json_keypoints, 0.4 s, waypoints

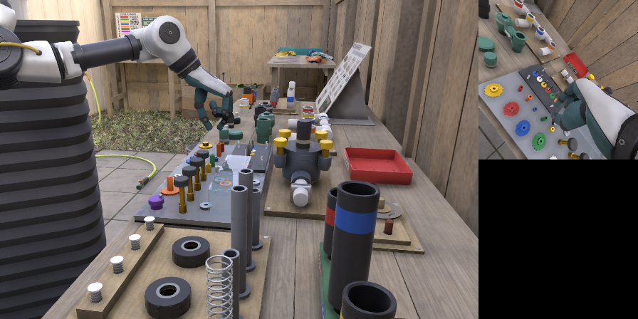R 405 -368 110, -1 0 -100, 98 -18 -1, 2, tips 15 34 123, 16 59 124, 6 43 74, -10 40 66, -21 39 59. Base. Camera 127 -1180 326, 36 87 -33, 92 -39 0
{"arm": {"points": [406.1, -367.8, 230.1, 394.5, -366.1, 110.2, 416.0, -370.2, 110.1], "thumb": [15.3, 34.4, 122.6], "index": [15.9, 59.3, 124.0], "middle": [6.1, 43.5, 74.2], "ring": [-9.9, 40.0, 66.0], "little": [-21.4, 39.2, 59.4]}, "base": [0.0, 0.0, 0.000]}

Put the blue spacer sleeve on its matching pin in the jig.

{"arm": {"points": [414.5, -345.8, 163.8, 398.2, -346.6, 43.9, 429.6, -345.2, 43.7], "thumb": [14.7, 27.9, 124.3], "index": [14.6, 65.6, 125.7], "middle": [6.0, 43.6, 74.2], "ring": [-9.8, 40.2, 66.0], "little": [-21.5, 39.2, 59.4]}}
